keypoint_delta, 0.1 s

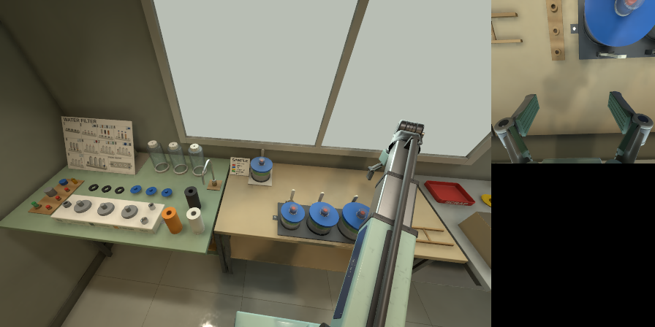R 580 610 564, -2 99 -13, -99 0 12, 96. Base. Camera 801, 0 67 74, 100 0 0

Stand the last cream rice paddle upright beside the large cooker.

R554484481504502528504502528 B500500500
